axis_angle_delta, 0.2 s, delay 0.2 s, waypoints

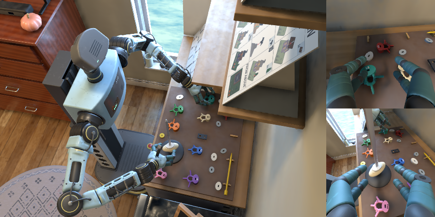R 373 -148 937, 20 74 -64, 97 -26 -1, 58, tips 19 -37 131, 19 37 131, -19 37 131, -19 -37 131. L 516 236 857, 75 -11 -65, -14 -99 0, 60, tips 19 38 131, 19 -38 131, -19 -38 131, -19 38 131. Base. Camera 589 -631 2257, -19 47 -87, 97 24 -8

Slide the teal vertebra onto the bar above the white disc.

right position: -2.2 -1.5 -3.1; rotation: 0.00 0.00 -1.00 12.0; gripper: 5.8; thumb: 0.0 0.0 0.0; index: 0.0 0.0 0.0; middle: 0.0 -0.1 0.0; ring: 0.0 0.0 0.0
left position: 2.1 3.5 -0.4; rotation: 0.05 0.00 1.00 10.0; gripper: 6.0; thumb: 0.0 0.0 0.0; index: 0.0 0.0 0.0; middle: 0.0 0.0 0.0; ring: 0.0 0.1 0.0
base: 0.0 0.0 0.0
